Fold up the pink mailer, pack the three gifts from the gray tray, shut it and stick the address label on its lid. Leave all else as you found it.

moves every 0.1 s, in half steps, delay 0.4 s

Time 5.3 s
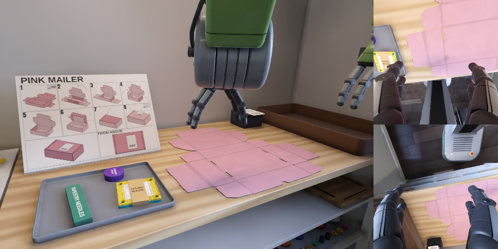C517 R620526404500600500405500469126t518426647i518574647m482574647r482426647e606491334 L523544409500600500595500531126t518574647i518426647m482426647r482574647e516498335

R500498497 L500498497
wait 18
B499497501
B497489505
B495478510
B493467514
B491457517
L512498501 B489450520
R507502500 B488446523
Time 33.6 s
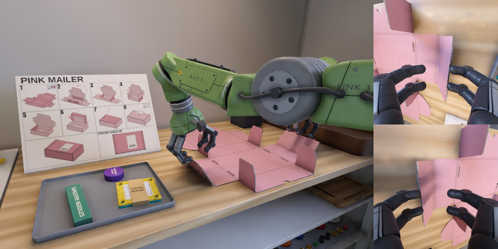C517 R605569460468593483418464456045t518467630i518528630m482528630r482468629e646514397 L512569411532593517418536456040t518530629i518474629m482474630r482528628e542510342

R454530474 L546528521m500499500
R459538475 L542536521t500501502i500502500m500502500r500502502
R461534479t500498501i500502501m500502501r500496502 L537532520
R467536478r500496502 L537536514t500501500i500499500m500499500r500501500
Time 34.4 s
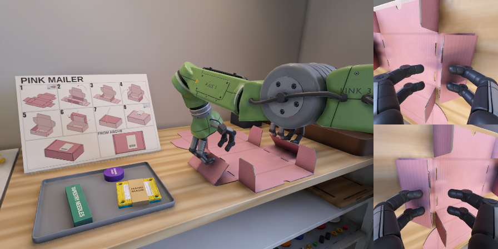C517 R588574452463591480420458457044t518470630i518530630m482530630r482471630e642517393 L528575420537591519420542457041t518529630i518472630m482472630r482529630e547514343

R510468503r500501500 L492468494t500499501m500499501r500501501
R521432508t500501500r500502499 L481434489
R525410511 L476416485i500499500
R520410507504500498500 L477416483500500503500
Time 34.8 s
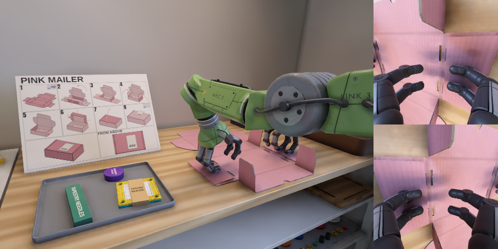C517 R584581449463591480420458457047t518469631i518531631m482531631r482467631e640520392 L532582422537591519420542457046t518531630i518470630m482470630r482530630e549517344

R501432498511500488500 L478432476498500513500
R484460488517502480500 L477454471496500522500
R475474484519502477500 L478470469496500526500
R471480482522502477500 L481478469493500530500
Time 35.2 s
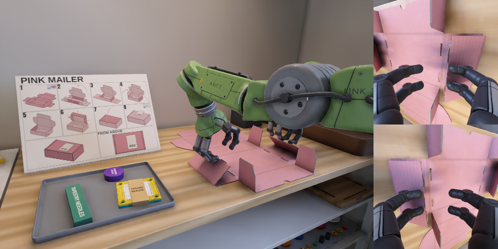C517 R587570451463591480420458457046t518469631i518531631m482531631r482468631e642515392 L529570420537591520420542457045t518531631i518470630m482469631r482531631e548512343

R471484482522502477500 L484482468493498530500
R475486484521500478500 L484484471494498528500
R484488491512500487500e486496492 L490490483497500518500e510516493
L498496493498500506500
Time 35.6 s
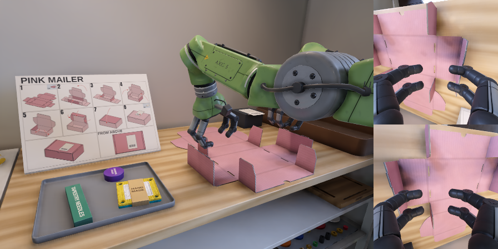C517 R585560450474596491416473454046t518469631i518531631m482531631r482469630e639512389 L524560415523596518415529456045t518530631i518469630m482469631r482531631e551509339

hold
hold
hold
hold
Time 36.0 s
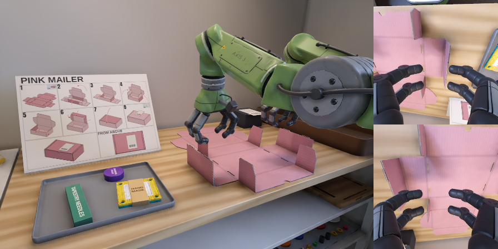C517 R580557447489599505413493452046t518469631i518531631m482531631r482469630e634511385 L520557409505599515412511454045t518530631i518469630m482469631r482531631e555512335

Rt500498502i500502502m500502502r500498502
Rt500490510i500511510m500511510r500489510
Rt500475516i500526516m500526516r500474516
Rt500467513i500531513m500531513r500469513
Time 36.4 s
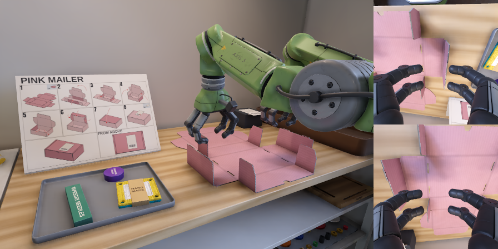C517 R580557447489599505413492452046t518469631i518531631m482531631r482469630e634511385 L520557409504599514412510454045t518530631i518469630m482469631r482531631e555511335

Rt500473505i500526506m500526506r500474506
Rt500483500i500517500m500517500r500483501
Rt500491498i500509499m500509499
hold
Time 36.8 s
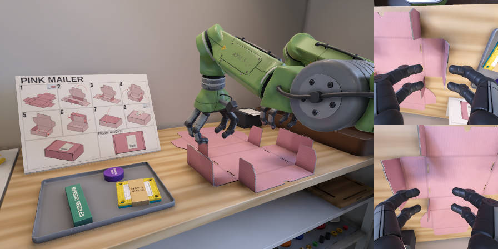C517 R580557447488599505413492452071t518457642i518544642m482544642r482456641e634511385 L520557409505599514412511454045t518530631i518469630m482469631r482531631e555511335

Rt500498500r500499500
Lt500502501i500499502m500499501r500501501
Lt500509509i500491510m500490509r500509509
Lt500520514i500475515m500475515r500525515
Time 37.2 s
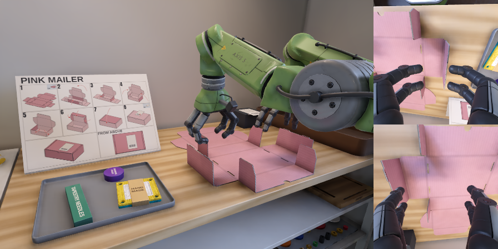C517 R580557447488599505413492452126t518427647i518573647m482573647r482427647e634511385 L520557409505599514412511454045t518530631i518469630m482469631r482531631e555511335

Lt500534513i500464513m500464513r500536513
Lt500531507i500469506m500470506r500531506
Lt500520501m500482500r500517501
Lt500509499i500494500m500493500r500506500
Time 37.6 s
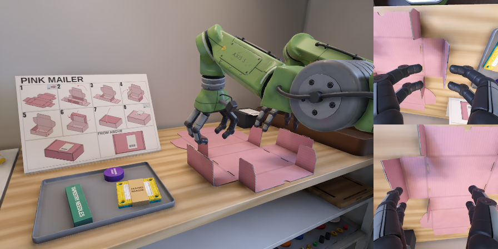C517 R580557447488599505413492452126t518426647i518574646m482574646r482426647e634511385 L520557409505599514412511454052t518534634i518466634m482466634r482534634e555511335

Lm500498500r500502500
hold
R497500498t500505500i500495500m500495500r500505500 L500500497t500491500i500506500m500506500r500494500
R490504497501500498500t500511500i500489500m500489500r500511500 L498502496t500487500i500511500m500511500r500488500
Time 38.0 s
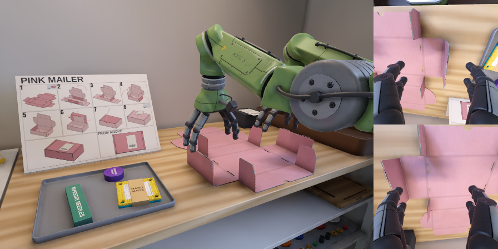C517 R580557447488599505413492452126t518426647i518574646m482574646r482426647e634511385 L520557409505599514412511454126t519572647i518427646m482427646r482573646e555511335

R484506498502500497500t500511500i500488500m500488500r500511500 L496504495t500488500i500511500m500512500r500488500
R481508499t500509500i500489500m500489500r500510500 L495506496t500492500i500511500m500511500r500489500
R481508499501500498500t500506500i500489500m500489500r500510500 L495506496t500494500i500511500m500511500r500488500
R483506500t500506500i500489500m500489500r500510500 L495504496t500496500i500511500m500511500r500488500
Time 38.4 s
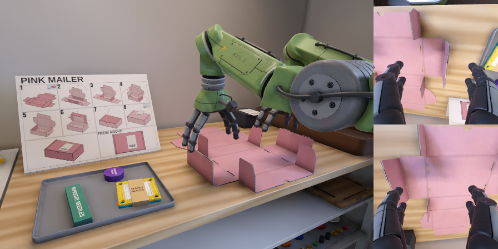C517 R580557447489599505413492452125t518429647i518571647m482571647r482430647e633511385 L520557409505599514412511454122t519568647i518430647m482430647r482570647e555512335

R483506500501500498500t500505500i500489500m500489500r500510500 L496504495t500495500i500510500m500511500r500489500
R481508499502502497500t500507500i500489500m500489500r500510500 L498504496t500494500i500511500m500511500r500488500
R482508497t500507500i500488500m500488500r500510500 L498506496t500492500i500511500m500511500r500488500
R484508498501500498500t500508500i500495500m500495500r500510500 L496504495t500492500i500511500m500511500r500488500
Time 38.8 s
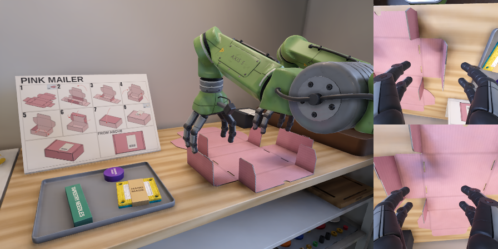C517 R575559447491599506412495452098t518441647i518556647m482556647r482444647e630511386 L519559408505599514412511454096t519556647i518445647m482445647r482554647e555512335

R486510499500500497500t500508500i500495500m500495500r500504500 L496504495t500491500i500511500m500512500r500488500
R486512499t500509500i500497500m500497500r500504500 L497506498t500491500i500512500m500512500r500488500
R487514498501500498500t500499500i500499500m500499500r500501500 L497506498t500491500i500512500m500512500r500488500
R487514498t500502499i500492499m500492499r500510498 L498504496t500489500i500511500m500506500r500495500
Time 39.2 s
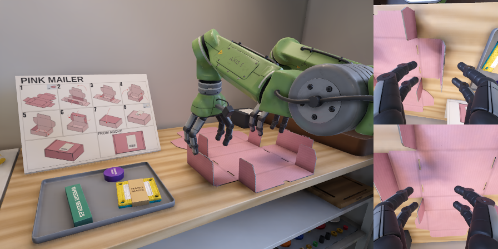C517 R571561447493599507412497453076t518450647i518542647m482542647r482456647e627511387 L518560408505599514412511454075t519548647i518458647m482458647r482540647e555513334

R490514497i500499500m500499500r500501500 L496504495t500488500i500506500m500506500r500495500
R492516497t500504500r500500499 L496506495t500488500i500504500m500504500
R494518498i500499500m500499500r500500501 L498506496t500498499i500506498m500507498r500493498
R494518498501500498500t500503500i500501500m500501500r500499500 L498506496t500499500i500501500m500502500r500499500
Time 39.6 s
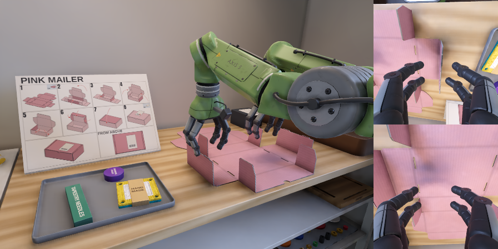C517 R568564447495600507412499453066t518457647i518539647m482539647r482460647e625511388 L517561407505599514412511454053t519539647i518470647m482470647r482528647e554513334

R497518498 L498506496t500497500r500501500
R497518498 L500506497
R497518498 L500506497i500499500
R498518496 L500506497
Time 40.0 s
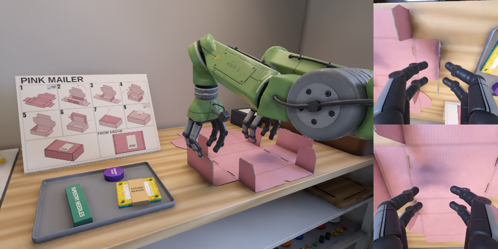C517 R566568447495600507412499453062t518460647i518537647m482537647r482463646e624512388 L516563407505599514412511454032t519526647i518478647m482477647r482522646e554514334

R500520497 L501506498
R500520497 L501508498
R500520497 L501508498
R500518497 L501506498
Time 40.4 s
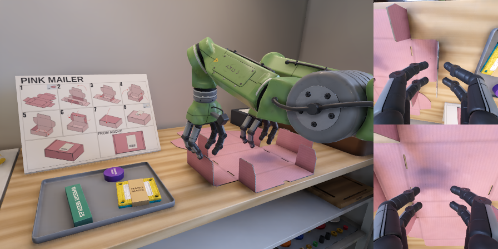C517 R565573447496600507412500453060t518461646i518538647m482538647r482462647e623513388 L515565406505599514412511454030t519523647i518477647m482477647r482523646e554515334

R500518497 L503506500
R500518497 L503508500
R500518497 L503506500
R501520498 L503506500
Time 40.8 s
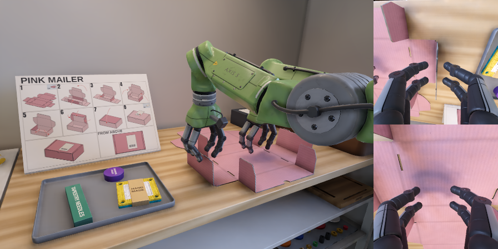C517 R564577447496600507412500453060t518461646i518538647m482538647r482462647e623515388 L515567406505599514412511454030t519523647i518477647m482477647r482523646e554516333

R501520498 L503508500
R503520500 L501508498
R504526498 L501506498
hold
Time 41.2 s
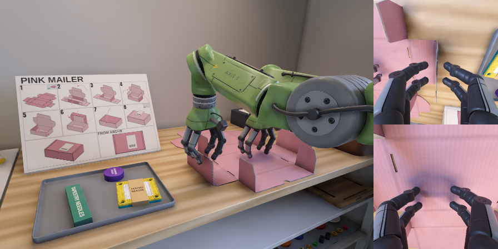C517 R564581446496600507412500453060t518461646i518538647m482538647r482462647e622516388 L515568406505599514412511454030t519523647i518477647m482477647r482523646e554517333

Rt500501501i500502502 L500502503
Rt500502501
Lt500495500i500505500m500506500r500495500
Ri500503502
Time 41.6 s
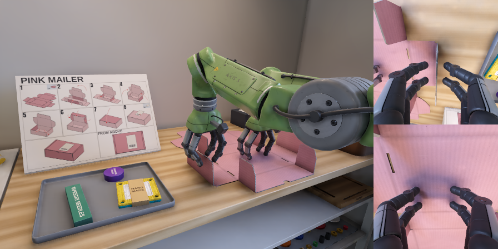C517 R563582446495600508412500452060t519461646i518537646m482538647r482462647e622516389 L515570406504599514412511454030t519523647i518477647m482477647r482523646e554517333

Lt500495500i500505500m500506500
Ri500503502 Lt500495500i500506500m500506500r500495500
Rt499502501 Lt500495500i500505500m500506500r500495500
Lt500495500i500506500m500506500r500495500
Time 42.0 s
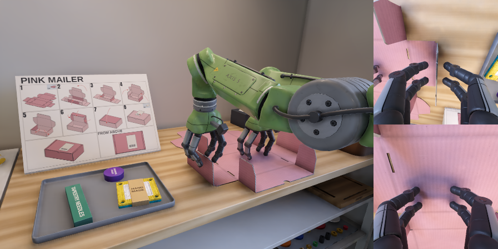C517 R563582446496600507412500452060t519461646i518537646m482538647r482462647e621516389 L515570406504599514412511454028t519522647i518478647m482478647r482522646e554517334

R504526498i500504503 Lt500495500i500506500m500506500r500495500
Rt499502501 Lt500495500i500506500m500506500r500495500
Lt500495500i500506500m500506500r500495500
Rt500503500 Lt500495500i500506500r500495500
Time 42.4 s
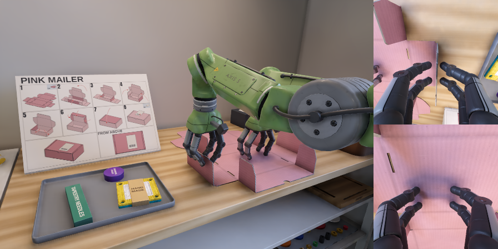C517 R563582446496600507412500452060t519461647i518537646m482538647r482462647e621516389 L515570406504599514412511454012t519514647i518486647m482487647r482515647e554517334

Ri500505502 L505492506498500503500t500500499m500502499r500495500
L518476513496498509500t500497498i500505497m500506497r500497498
L529464518492498514500t500492496i500511494m500512494r500491495
Rt499503500 L535462520491498516500t500487494i500515491m500518491r500485492
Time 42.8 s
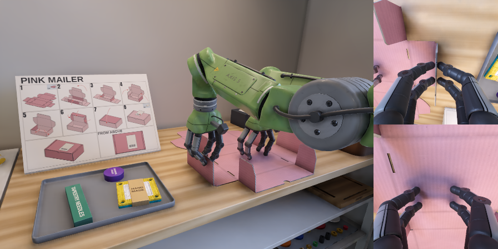C517 R563582446496600507412499452059t518461647i518537647m482538647r482462647e621516389 L515570406504599514412511454002t519509647i518491647m482492647r482510647e554517334

Ri500505502 L538464523491498516500t500487494i500516492m500519491r500484492
Ri500505502 L541468522492498514500r500485493
L544472525492498514500
Ri500506501 L546476526492498514500m500519490r500487494
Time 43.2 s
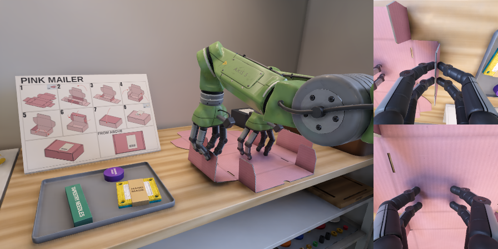C517 R563582446495600507412499452059t519462647i518537647m482538647r482462647e622516389 L519564408497599510412502453000t519509647i518494647m482493647r482508646e557515336

L546480526493498512500
L546484526495498511500
L538488523496498509500t500493497i500509496m500511495r500493497
L521496513t500499500i500501500m500501500r500499500
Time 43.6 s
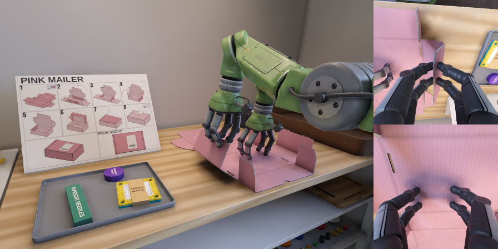C517 R563582446495600507412499452059t518462647i518537647m482538647r482462647e622516389 L528558413485599503413488452000t518508646i518494647m482493648r482507646e562511340

Ri500506502 Lt500501500i500499500m500499500r500501500
Lt500502500i500499499r500502500
Lt500502500i500499499m500499499r500502500
Lt500502499i500498499m500499499r500503499
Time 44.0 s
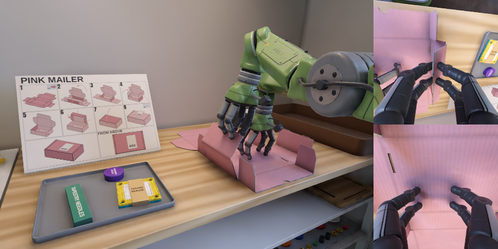C517 R564582446496600507412500452060t518462647i518538646m482538647r482462647e621516389 L536554417477597499415479453000t518509646i518493647m482492648r482507646e565508344

Lt500507499i500491500m500490499r500508500
Rt499501500 Lt500512500i500488500m500488499r500511501
Lt500507500m500491499
hold
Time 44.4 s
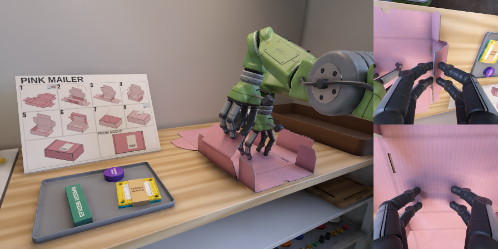C517 R564582446496600507412499452060t518462646i518538646m482538647r482462647e622516389 L537554417477597499415479452004t518512647i518492647m482490648r482509646e565509344

Rt500501501i500506503 Lt500499500m500499500
hold
Lr500501500
hold
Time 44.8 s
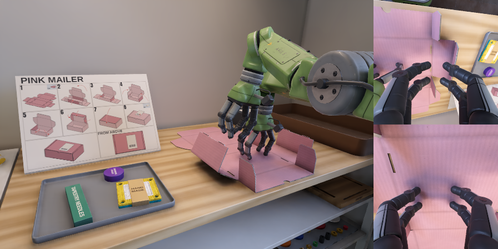C517 R564582446495600507412499452060t518462646i518538646m482538647r482462647e622516389 L537554417477597499415479452025t518522646i518481647m482479647r482519646e565509344

L497494500
Ri500507502 L493482500
L486478509506500502500
L478482533519500501500
L470494555529502501500
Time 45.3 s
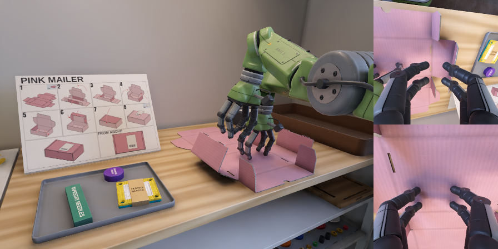C517 R563582446495600507412499452059t518462647i518537647m482538647r482462647e622516389 L537554417477597499415479452026t518521647i518479647m482479647r482521647e565509344

Ri500507501 L462508566532504504500
L457520573531504505500
L455528576531504505500
L456534577528504506500
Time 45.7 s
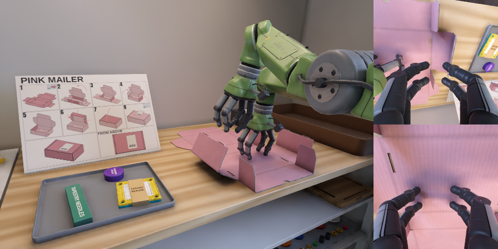C517 R564582446495600507412499452059t518462647i518538647m482538647r482462647e622516389 L532550424476596511415485450026t518521647i518479647m482479647r482521647e563509345

L453538577528504506500
L462532562524502505500
Rt499500500 L480516530
Ri500507502 L496504509506502502500
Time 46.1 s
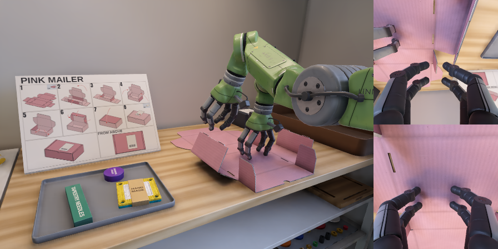C517 R564582446496600507412499452060t519462647i518538646m482538647r482462647e622516389 L524554438474592529414491450026t518521647i518479647m482479647r482521647e561514347

hold
hold
L492522511
L486540522
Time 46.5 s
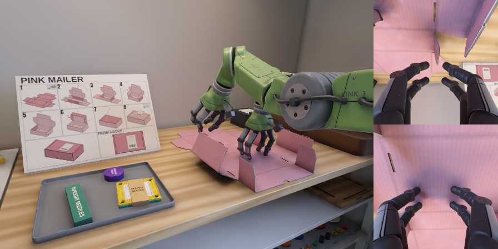C517 R563582446496600507412499452060t518462646i518538646m482538647r482462647e622516389 L517559448472587541413495451026t518521647i518479647m482479647r482521647e558517351

Ri500508502 L484546525
L486544522
L491528513
Rt500500501 L496510505
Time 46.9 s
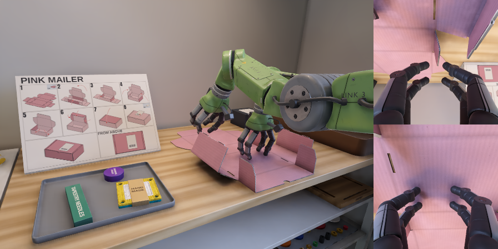C517 R564582446495600507412499452060t518462646i518538646m482538647r482462647e622516389 L516563451472587541413495451026t518521647i518479647m482479647r482521647e557518352

hold
Lt500497500i500503500m500503500r500497500
Lt500495500i500505500m500505500r500495500
Lt500495500i500505500m500505500r500495500
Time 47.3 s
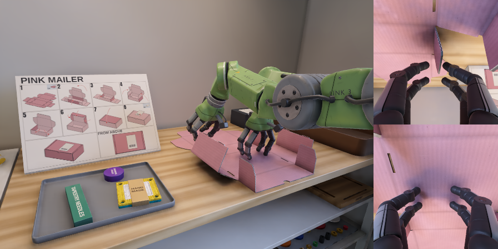C517 R564582446495600507412499452060t518462646i518538646m482538647r482462647e622516389 L514569454472587541413495451026t518521647i518479647m482479647r482521647e556518355

Lt500495500i500505500m500505500r500495500
Lt500495500i500505500m500505500r500495500
Lt500495500i500505500m500505500r500495500
Lt500495500i500505500m500506500r500495500
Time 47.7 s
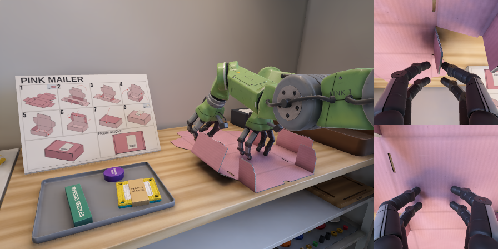C517 R563582446496600507412499452060t519462647i518538646m482538647r482462647e622516389 L514569453472586542413495451017t518516647i518483647m482483647r482517647e556518355

Lt500495500i500505500m500506500r500495500
Ri500509502 Lt500495500i500505500m500506500r500495500
Lt500495500i500506500m500506500r500495500
Lt500497498i500506497m500505497r500495497
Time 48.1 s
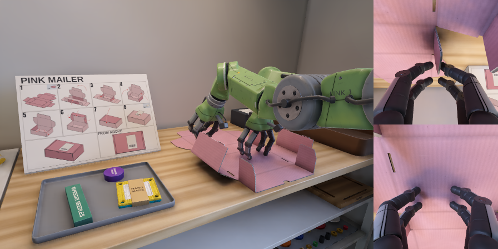C517 R563582446496600507412499452060t519462647i518538646m482538647r482462647e622516389 L514569453472586542413495451006t518510647i518489647m482489647r482511647e556518355

Lt500490494i500516491m500514492r500486492
Lt500484490i500524485m500522486r500478486
Rt499499500 Lt500483490i500525485m500523486r500477486
L501498498t500483491i500524486r500477487
L507488488502498504500
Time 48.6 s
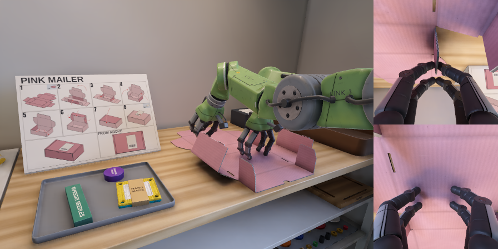C517 R564582446496600507412499452060t519462647i518538646m482538647r482462647e622516389 L514569453472586542413495451000t518507647i518492648m482494647r482507647e556518355

L514480478504496508500
L517478470505496511500
Rt500499501 L519482467505496511500
L520486465505496511500
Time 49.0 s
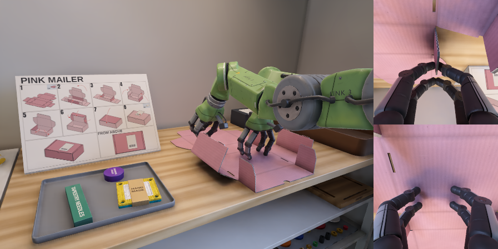C517 R563582446495600506412499452060t518462646i518538646m482538647r482462647e622516389 L514569453471586542413495451000t518506646i518493646m482495645r482505645e557519353

L520490465505494511500
L522494464505494511500
L522498464505494511500
Rt499499501 L522504464505494511500
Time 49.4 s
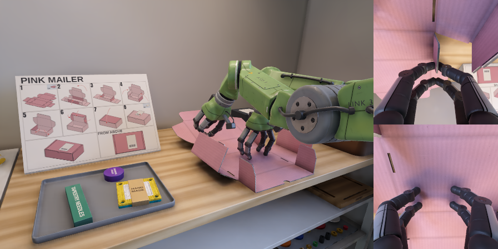C517 R563582446495600506412499452060t518462646i518538646m482538647r482462647e622516389 L518565447463582545415491448000t518506646i518493646m482495645r482505645e562523344

L522508464503496510500
L520514463504496508500
Ri500510502 L519518464505496506500
L518524466506498505500
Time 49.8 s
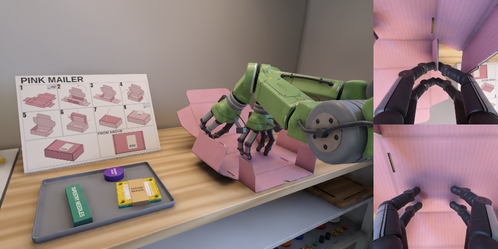C517 R563582446495600506412499452060t519462646i518538646m482538647r482462647e622516389 L522563440456577546418487444000t518506646i518493646m482495645r482505645e565526337

L517528470506500505500
L511528481
R502522497t500498501 L504526491
R502498497 L501520498
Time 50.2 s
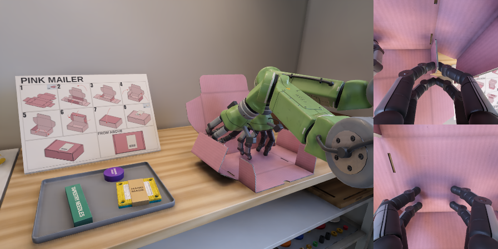C517 R563582446496600507412499452060t518462647i518538646m482538647r482462647e622516389 L526566433450572548421484441000t518507646i518493646m482495645r482505645e568530327

R506468495502500501500t500502501i500502502m500497500r500503500e510504490 L500516500i500523488e500500503
R519442487500500510500t500509499i500490499m500492500r500508500 Le500502503
R541430475497498518500t500513499i500493498m500488500r500512500
R553428465496498522500t500513499i500492498m500488500r500512500
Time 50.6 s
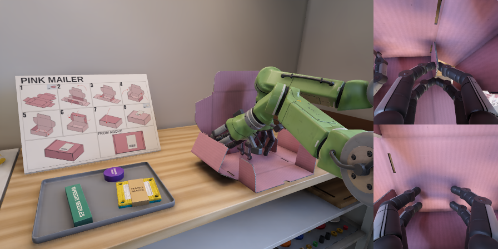C517 R564582446495600507412499452060t518462647i518538647m482538647r482462647e622516389 L528569429448568551421485440000t518507646i518494645m482495645r482505645e570532321

R556432464495498524500t500505500i500491500m500493500r500510500
R562448463499498522500t500505500i500488500m500495500r500505500
R568464458505496521500i500488500m500496500r500503500
R574480453509496521500t500508498i500492498m500489497r500510497
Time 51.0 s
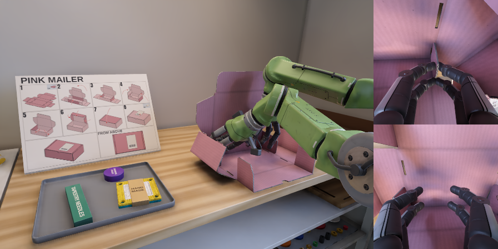C517 R568572444489599506413493452050t518470647i518536647m482531647r482469647e629517385 L528570429448569551421485441000t518507646i518494645m482495645r482505645e570533321

R578492451513498519500t500501500i500498500m500498500r500501500
R580496452516498519500i500499500
R573498454514496518500 Li499522489
R546500471507498510500e533516442 Le500500500
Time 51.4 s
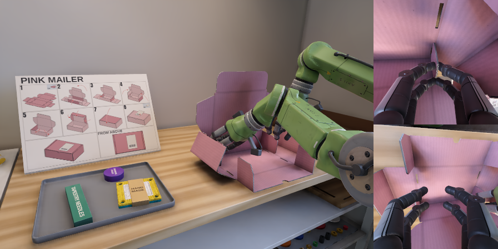C517 R581560436471596507416478450031t518478647i518525647m482523647r482478647e644519372 L528570429448569551421484441000t518507646i518494645m482495645r482505645e570533321

R515500489m500501500 Lt501482490
R501500498
hold
hold
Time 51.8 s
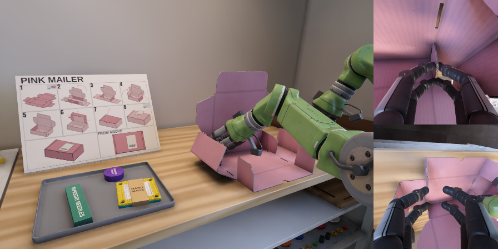C517 R598559425456588517421471445026t518479647i518522646m482520647r482479647e661525349 L528570429448569551421484441000t518507646i518494645m482495645r482505645e570533321

hold
R498500499
hold
hold
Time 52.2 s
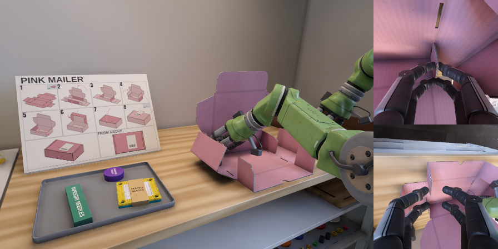C517 R599559425456588517421471446026t518479647i518521646m482521647r482479647e661525349 L528570429448569551421484440000t519507646i518494645m482495645r482505645e570532321

R500500500
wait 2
R500516500
R499530502498500499500
R500536500
R500534500
R501522498
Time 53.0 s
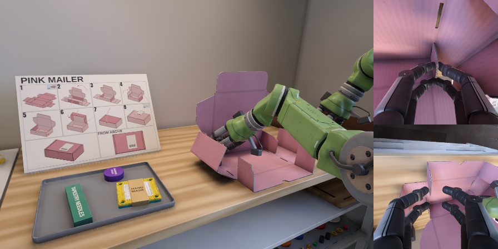C517 R599559425456588516421471446026t518479647i518521646m482521647r482479647e661526349 L528570429448569551421484440000t519507646i518494645m482495645r482505645e570532321

hold
hold
Rt500503500i500498500m500497500r500503500
Rt500505500i500496500m500495500r500505500
